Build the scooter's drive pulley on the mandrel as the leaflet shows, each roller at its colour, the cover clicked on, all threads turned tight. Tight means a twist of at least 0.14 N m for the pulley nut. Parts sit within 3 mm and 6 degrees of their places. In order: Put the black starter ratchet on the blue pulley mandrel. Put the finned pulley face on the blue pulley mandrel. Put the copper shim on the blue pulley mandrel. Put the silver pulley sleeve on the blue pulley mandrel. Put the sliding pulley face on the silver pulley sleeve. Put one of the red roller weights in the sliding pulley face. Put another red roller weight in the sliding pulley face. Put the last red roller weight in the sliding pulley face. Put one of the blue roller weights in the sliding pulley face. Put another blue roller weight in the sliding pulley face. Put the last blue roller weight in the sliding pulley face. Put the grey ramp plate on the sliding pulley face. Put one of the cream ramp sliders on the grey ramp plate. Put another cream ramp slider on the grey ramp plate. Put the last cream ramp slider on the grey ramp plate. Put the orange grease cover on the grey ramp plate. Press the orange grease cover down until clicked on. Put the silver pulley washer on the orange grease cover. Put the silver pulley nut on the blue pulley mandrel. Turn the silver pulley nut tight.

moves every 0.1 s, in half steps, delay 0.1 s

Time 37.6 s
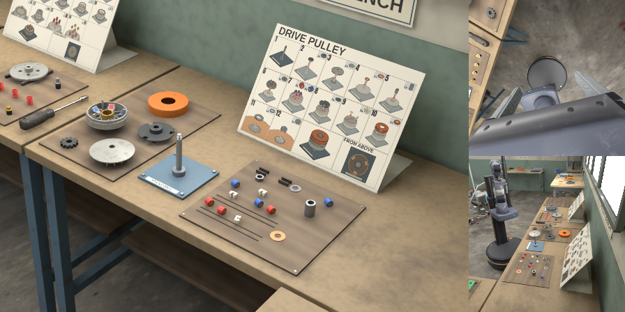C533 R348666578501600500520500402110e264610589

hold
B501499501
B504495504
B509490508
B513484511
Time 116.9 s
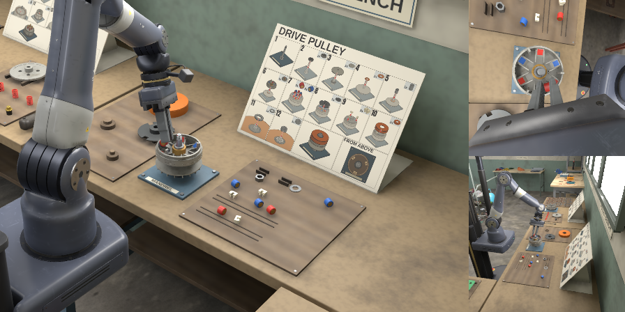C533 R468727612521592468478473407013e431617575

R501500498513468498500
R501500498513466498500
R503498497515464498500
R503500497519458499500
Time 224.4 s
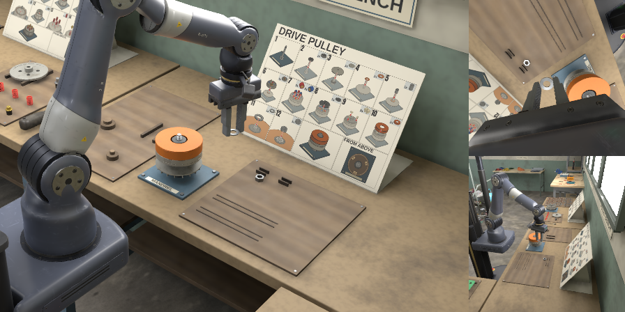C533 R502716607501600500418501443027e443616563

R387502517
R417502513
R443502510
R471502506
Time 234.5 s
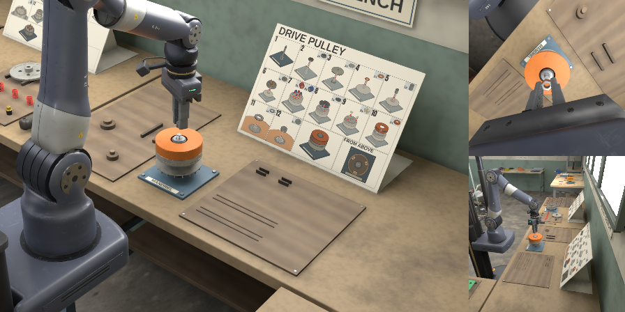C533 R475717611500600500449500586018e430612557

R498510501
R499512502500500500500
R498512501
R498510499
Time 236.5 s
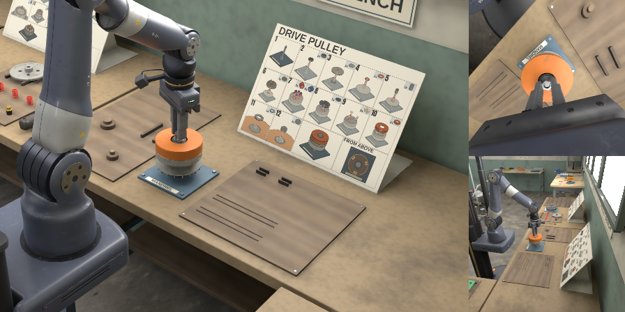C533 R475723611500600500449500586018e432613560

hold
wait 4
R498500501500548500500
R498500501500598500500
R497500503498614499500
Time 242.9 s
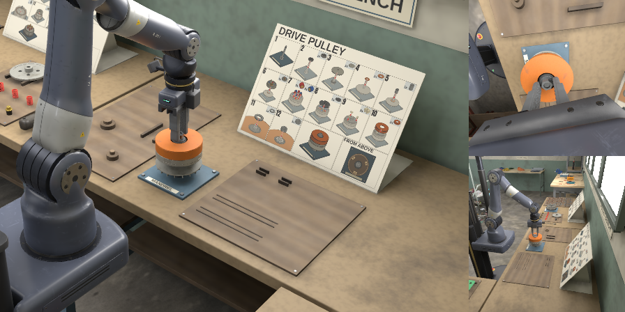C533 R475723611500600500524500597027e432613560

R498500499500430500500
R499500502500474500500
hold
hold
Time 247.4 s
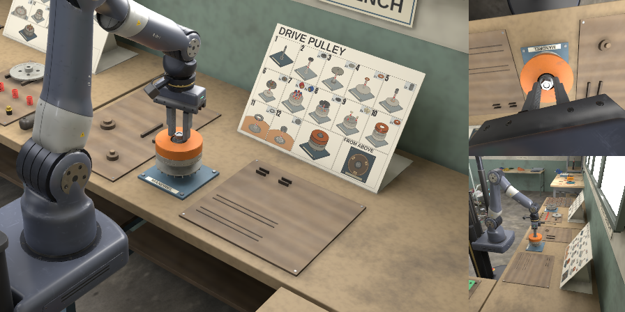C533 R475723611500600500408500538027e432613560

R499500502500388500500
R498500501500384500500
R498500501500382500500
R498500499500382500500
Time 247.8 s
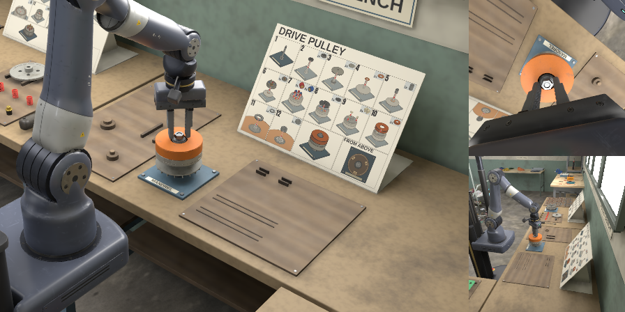C533 R475723611500600500409500459027e432613560

R498500501500382500500
R498500501499382502500
R498502501499384502500
R500502500502382501500
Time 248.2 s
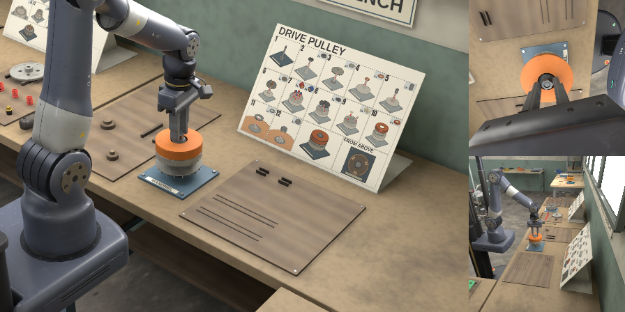C533 R475723612500600500473500404027e432613561

R498500499502382501500
R498500501500386500500
R498500501500386500500
R498500501500384500500
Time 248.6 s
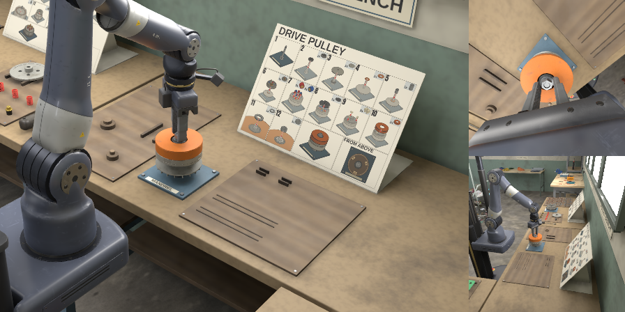C533 R475723612500600500557500418027e432613560

R498500499500382500500
R498502499500384500500
R498502501500384500500
R498500501500382500500
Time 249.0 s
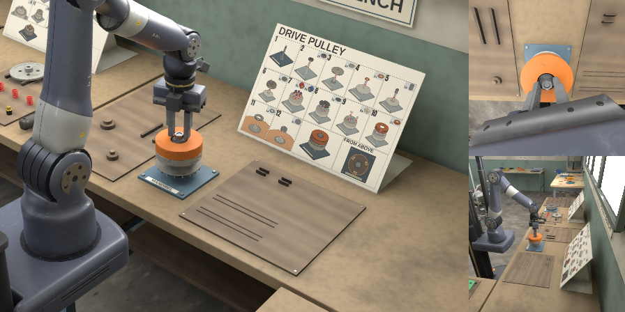C533 R475723611500600500600500491027e432613560

R499500502500384500500
R500500500500384500500
R498502499500384500500
R498500501500384500500
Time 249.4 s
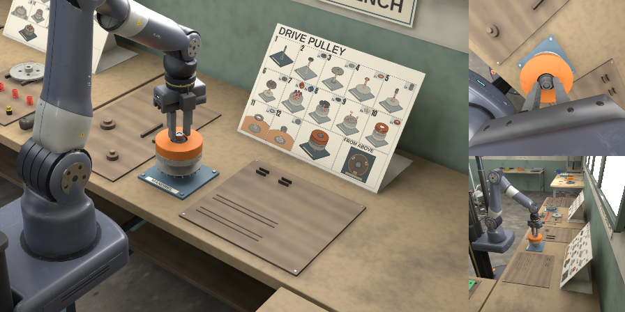C533 R475723611500600500572500570027e432613560

R498500501500382500500
R498500501500390500500
R498500499500430500500
R498500499500474500500
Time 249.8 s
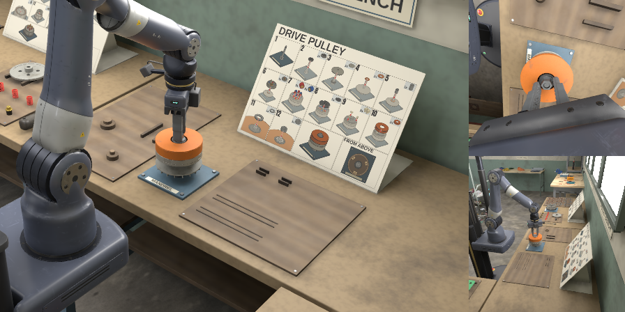C533 R475723612500600500498500600027e432613560

hold
R498502501
hold
hold
R499500502500500500486
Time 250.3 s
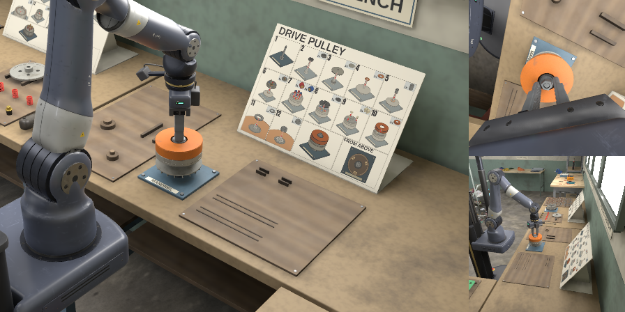C533 R475723611500600500494500600027e432613560

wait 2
R498500501
hold
R498500501500500500492
R498500501500526500500
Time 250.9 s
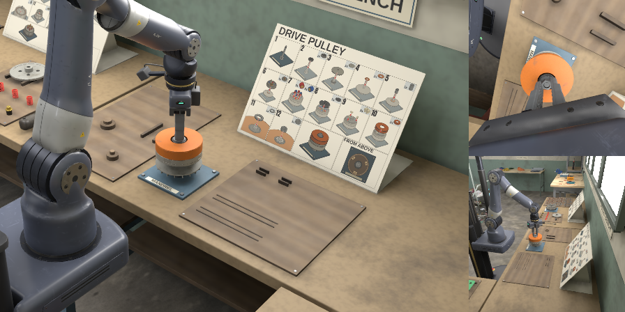C533 R475723611500600500494500600019e432613561

R498500501501572498500
R498500501501604498500
R498500501498616499500
R498500501498616499500
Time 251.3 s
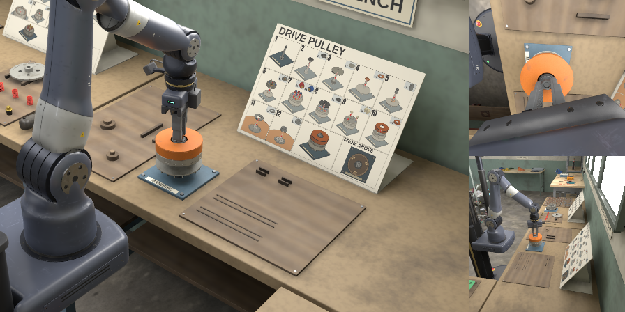C533 R475723611500600500548500588018e432613560

R498500501500616500500
R498500501500618500500
R498500501500616500500
R498500501498616499500
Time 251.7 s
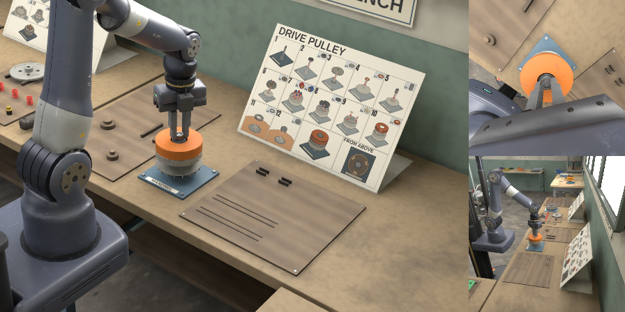C533 R475723611500600500595500530018e432613560

R498500501498618499500
R499500502499618498500
R499500502501616498500
R499500502501616498500
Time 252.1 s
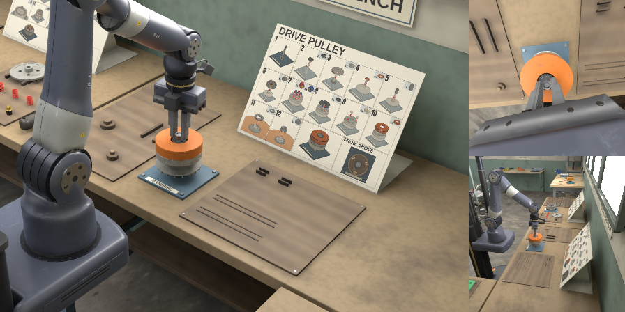C533 R475723611499600500578500437018e432613561

R499500502501616498500
R499500502501616498500
R499500502499616498500
R499500502499618498500
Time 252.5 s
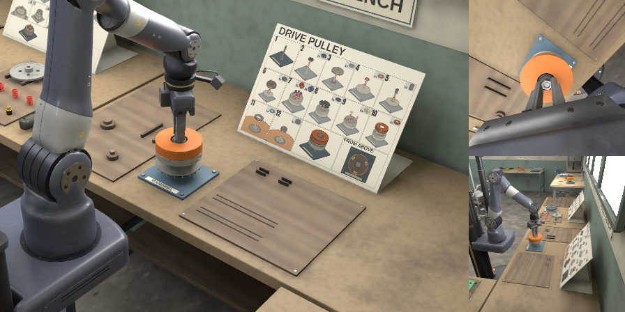C533 R475723611499600501501501400018e432613560

R499500502499616498500
R499500502501616498500
R499500502501616498500
R499500502500616500500
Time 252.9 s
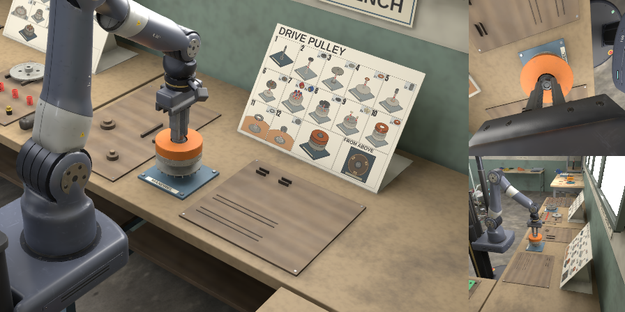C533 R475724611500600500432500427018e432613560

R498500501498618499500
R498500501499616498500
R498500499499616498500
R498500499501590498500
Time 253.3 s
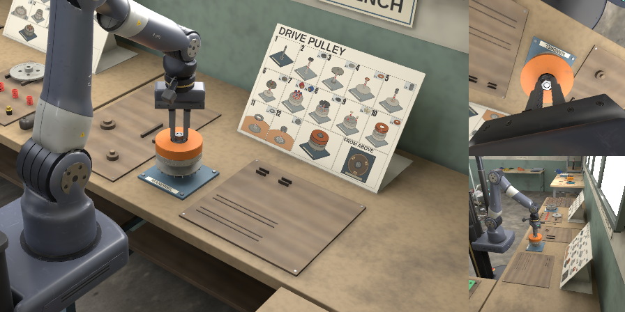C533 R475724611500600500400500505018e432613561

R498500499500544500500
hold
hold
R498500501500500500510
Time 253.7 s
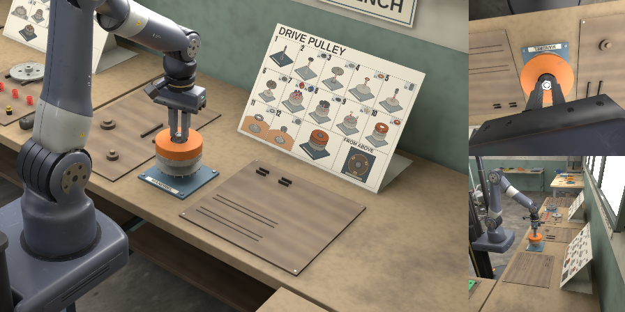C533 R475724611500600500410500544018e432613560

R498500501500500500509
hold
hold
R498502499500492500500
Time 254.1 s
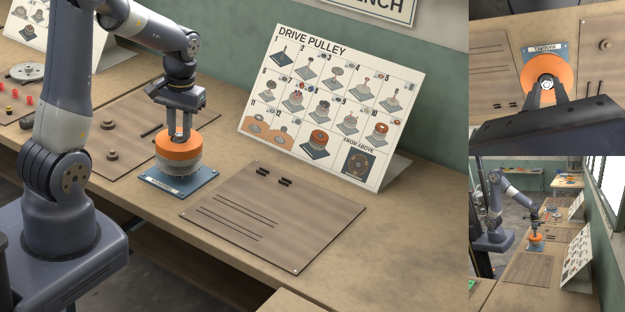C533 R475723612500600500410500544027e432613560

R498502499500452500500
R498500501500408500500
R498500501500388500500
R499500502500384500500
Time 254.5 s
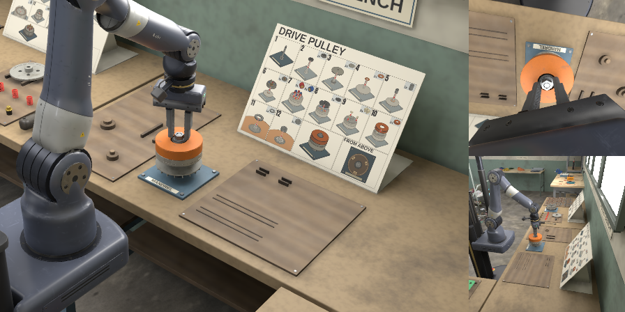C533 R475724612500600500400500499027e432613560

R500500500500384500500
R498500499500382500500
R498500501500386500500
R498502501499386502500
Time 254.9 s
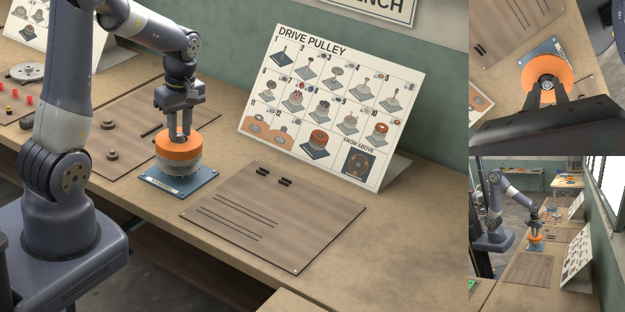C533 R475723611500600500436500424027e432613560

R498502501499382502500
R498500499500384500500
R498500499502384501500
R498500501500382500500
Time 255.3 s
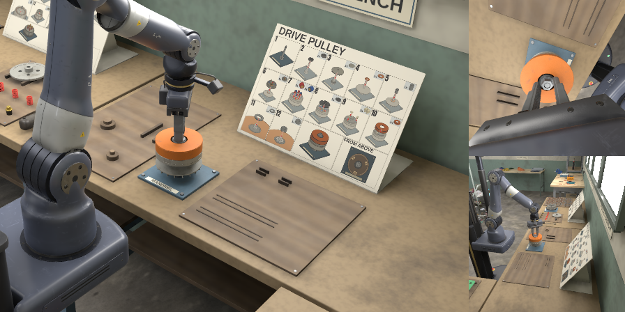C533 R475724611500600500517500401027e432613560

R498500501500384500500
R498500501499384502500
R500502500499384502500
R499502502500384500500
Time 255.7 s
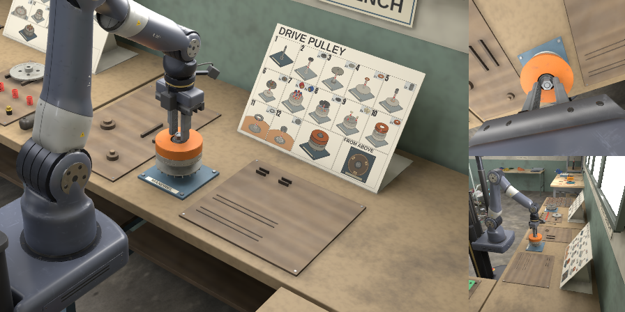C533 R475724611499600500586501450027e432613561

R498500501500384500500
R498500501500384500500
R498500499500382500500
R498500499500384500500
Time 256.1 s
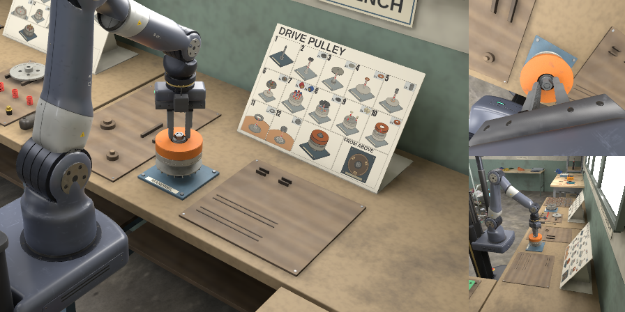C533 R475724612500600500594500534027e432613561

R498500501500384500500
R498500501500384500500
R498500499499382502500
R498500499499394502500
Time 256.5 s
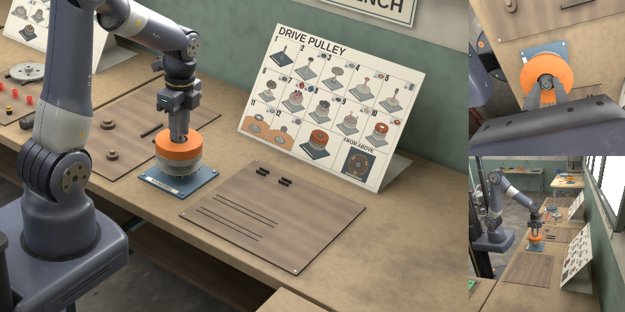C533 R475723612500600500534500594027e432613561

R499502502502432501500
hold
R498500499500496500500
hold
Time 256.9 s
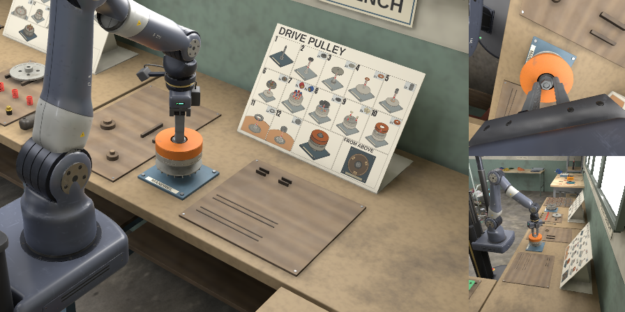C533 R475724611500600500493500600027e432613561

R498500501500500500486
hold
hold
hold
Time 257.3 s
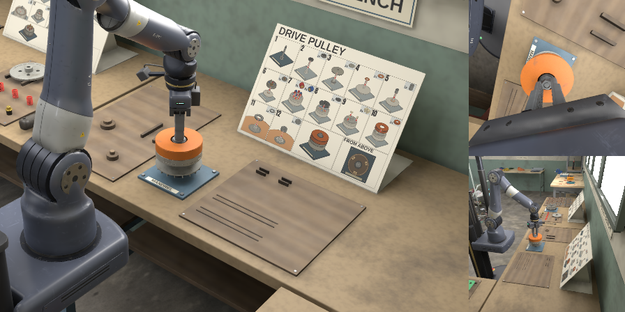C533 R475724611500600500493500600019e432613561

R498502501500508500492
R498502501500550500492
R498502501501592498500
R498502501499614498500
R498502501498616499500
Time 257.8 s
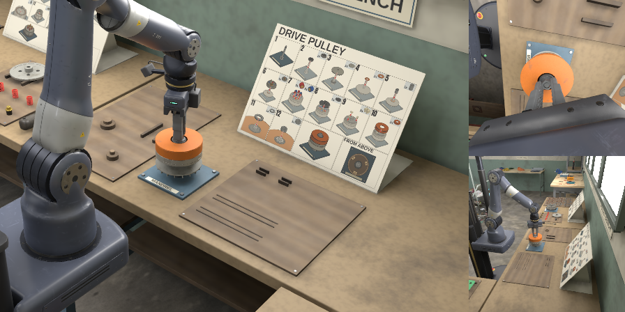C533 R475724611500600500538500592018e432613561

R498502501500618500500
R498502501500616500500
R498502501500616500500
R498502501500618500500
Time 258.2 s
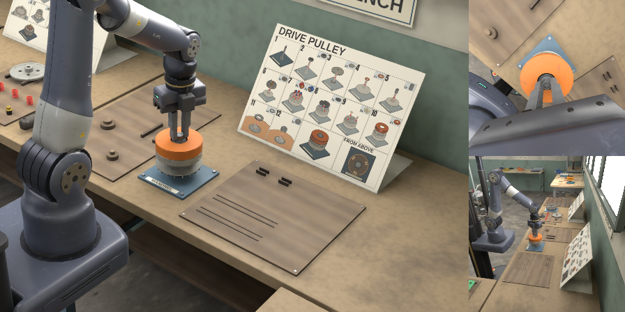C533 R475724611500600500596500529018e432613561

R498502501498616499500
R498502501498618499500
R499502502500614500500
R499502502501616498500
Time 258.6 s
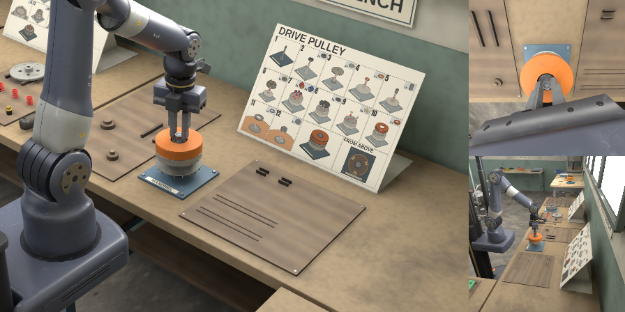C533 R475724611499600500584501445018e432613561

R499502502499616498500
R498502501499616498500
R498502501501618498500
R498502501501616498500
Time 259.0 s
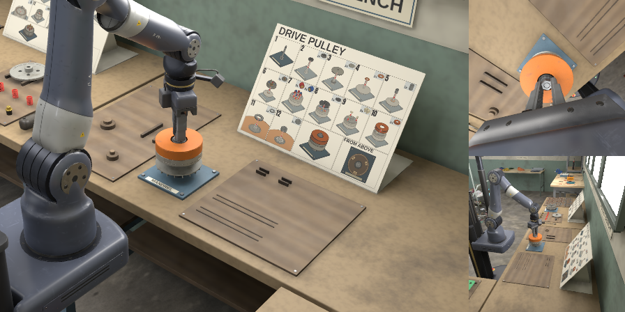C533 R475724611500600500513500401018e432613561

R498502501500616500500
R499502502500618500500
R498502501500618500500
R498502501498616499500
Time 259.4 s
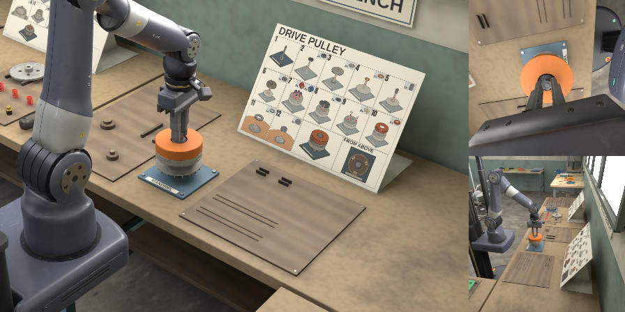C533 R475724611500600500440500420018e432613561

R498502501498616499500
R498502501499614498500
R498502501501618498500
R498502501501612498500
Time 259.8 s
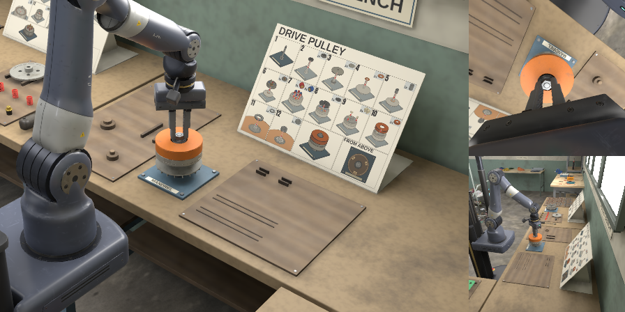C533 R475724611500600500400500504018e432613561

R498500501500568500500
R498500501500522500500
hold
hold
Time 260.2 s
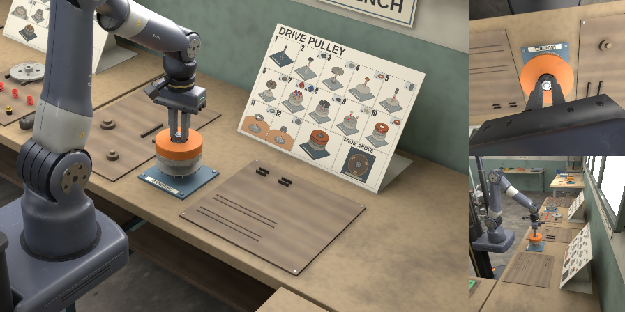C533 R475724611500600500410500544018e432613561

R498500501500500500510
R498500501500500500509
hold
hold
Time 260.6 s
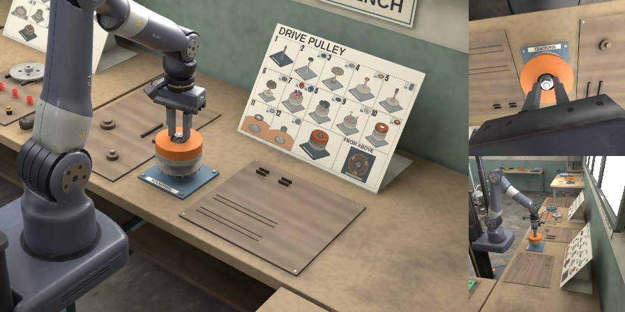C533 R475724612500600500410500544027e432613561

R500502500500492500500
R500502500500454500500
R498500501500412500500
R498500501500392500500
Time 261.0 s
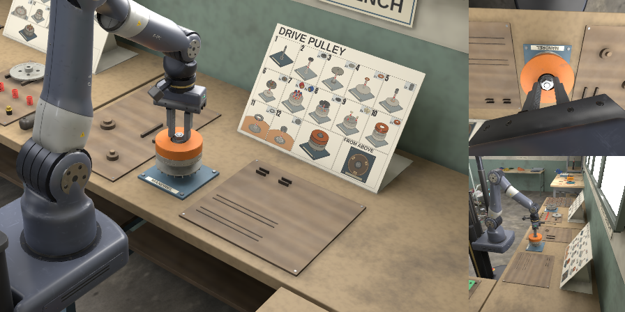C533 R475724612500600500401500512027e432613561

R498500499500390500500
R498500499500388500500
R498500501500390500500
R498502501500388500500
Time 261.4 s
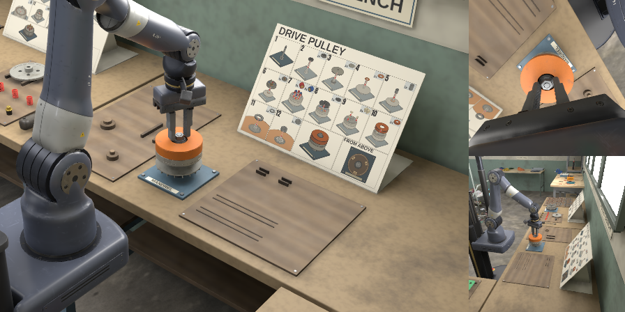C533 R475724611500600500425500434027e432613560

R498502501500390500500
R498500499499388502500
R500500500499388502500
R499500502500390500500
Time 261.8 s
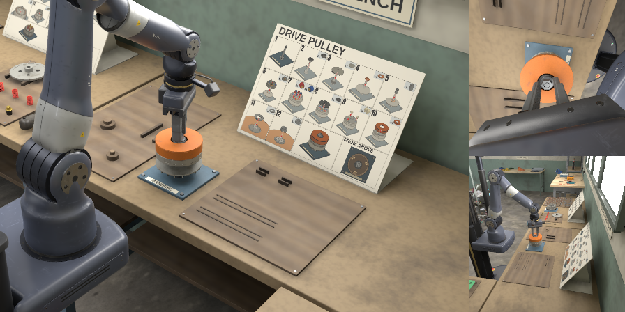C533 R475724611500600500488500401027e432613561

R498500501500388500500
R498500501500388500500
R498502499499388502500
R498502499499388502500
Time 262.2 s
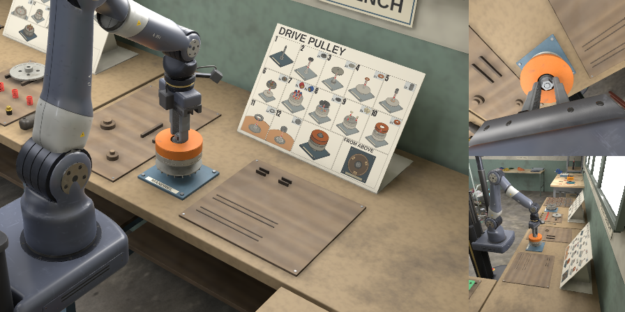C533 R475724611500600500573500432027e432613561

R498500501500390500500
R498500501502390501500
R498500501500388500500
R498500499500386500500
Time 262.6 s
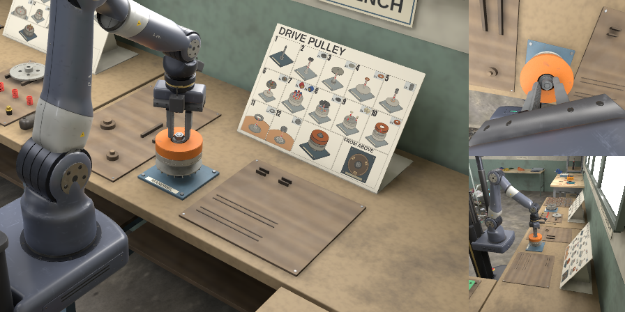C533 R475724611500600500600500509027e432613561

R498500501500396500500
R498502499500434500500
hold
hold
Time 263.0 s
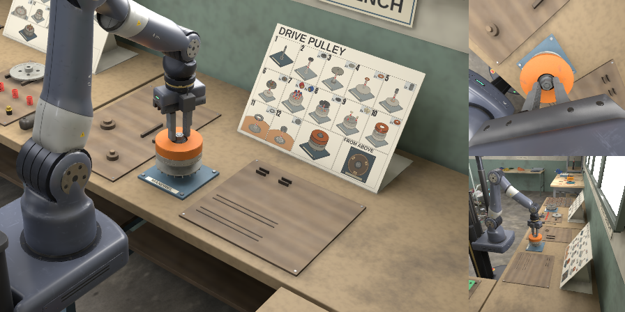C533 R475724611500600500583500555027e432613561

R499500502500500500500
hold
hold
R498500501500500500482
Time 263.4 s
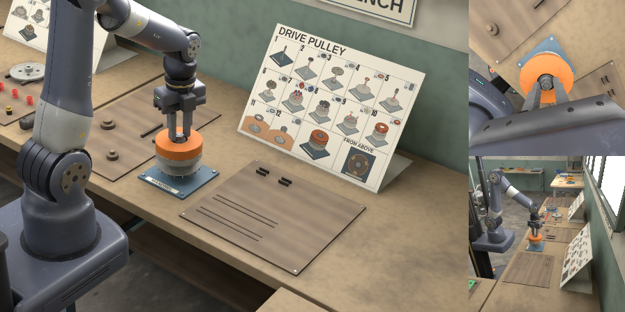C533 R475724611500600500583500556027e432613561

hold
hold
hold
R498500501500508500500
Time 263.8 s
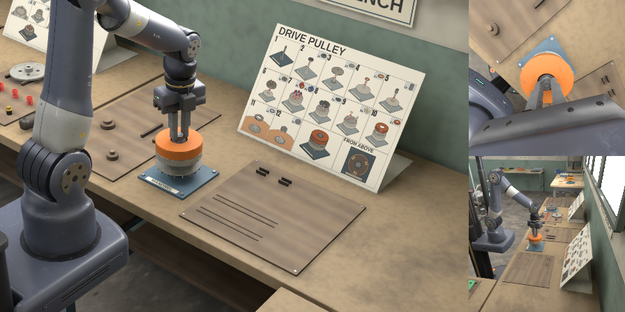C533 R475724611500600500583500556018e432613561

R498500501500546500500
R498500501500586500500
R498500501500606500500
R498500499498606499500
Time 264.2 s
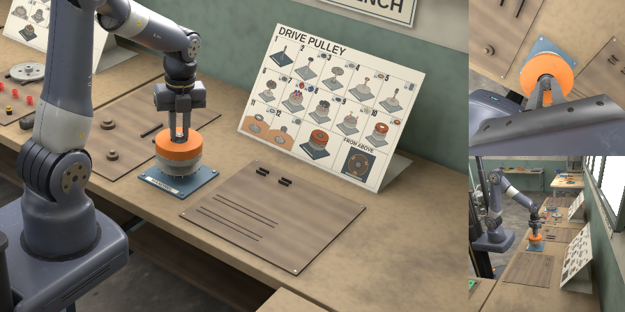C533 R475724611499600500600501506018e432613561

R498500499498608499500
R498500501498606499500
R498500501499610498500
R498500501499610498500
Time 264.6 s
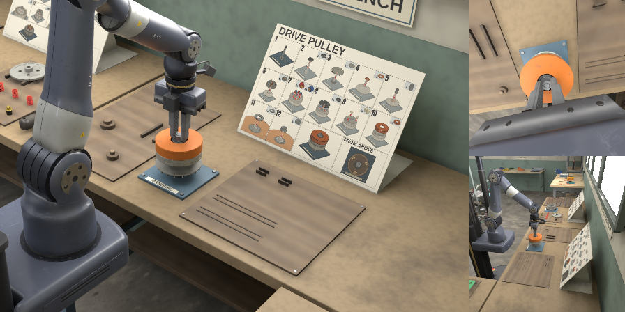C533 R475724611500600500573500432018e432613561

R498500501501610498500
R498500501500608500500
R498500501500608500500
R498500501500606500500
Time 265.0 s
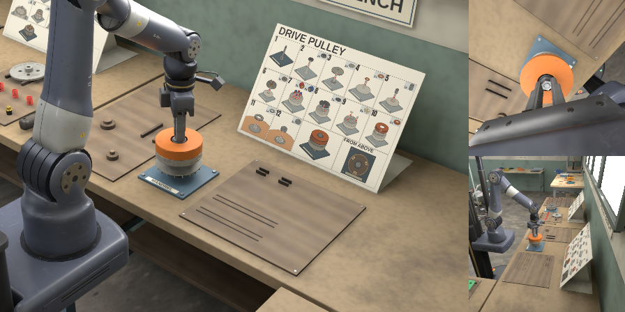C533 R475724611500600500501500400018e432613561

R498500501501608498500
R498500501499608498500
R498500501498608499500
R498500501500610500500
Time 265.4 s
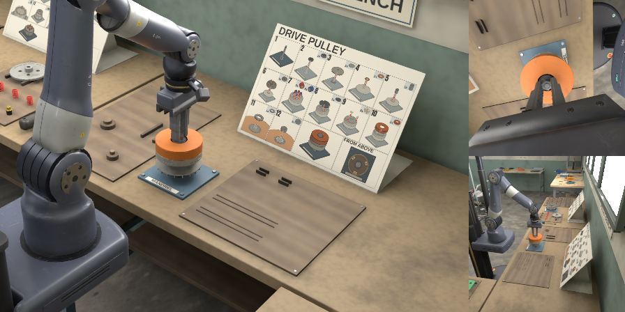C533 R475724611500600500436500423018e432613561

R498500501500608500500
R498500501500602500500
R498500501500564500500
R498500501500524500500
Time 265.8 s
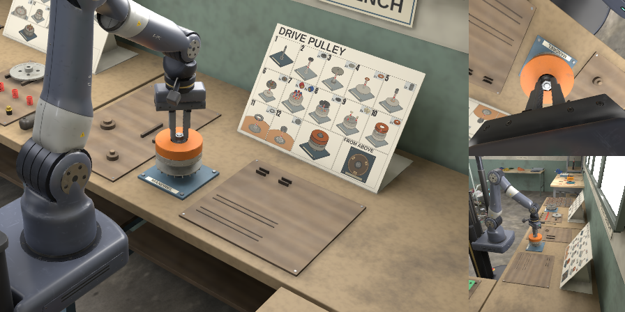C533 R475724611500600500401500489018e432613561

hold
hold
R498500501500506500500
R498500501500510500500
